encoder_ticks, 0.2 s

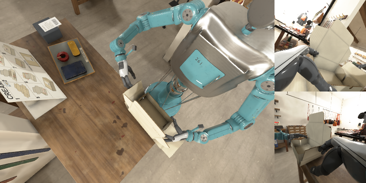R joints 13 48 -9 100 105 -61 -18, 428 -224 99, -18 68 -71, 84 48 25, 57, tips 15 11 124, 20 83 125, 4 83 125. L joints 10 32 -28 95 127 -25 -21, 463 88 70, 5 -98 -17, -99 -2 -17, 96, tips 19 23 117, 21 -115 120, 4 -115 119. Torso joints 361. Base. Camera 722 -53 822, -35 -14 -93, -71 69 16
2197,2593,1942,3187,3247,1356,1839,57,15,11,124,20,83,125,4,83,125,2164,2414,1731,3131,3494,1768,1804,96,19,23,117,21,-115,120,4,-115,119,361,0,0,2048

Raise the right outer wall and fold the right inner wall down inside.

2235,2572,1917,3217,3215,1356,1804,57,15,11,124,21,83,125,5,83,125,2166,2416,1726,3128,3494,1770,1811,96,18,22,117,21,-118,117,0,-112,120,361,0,0,2048
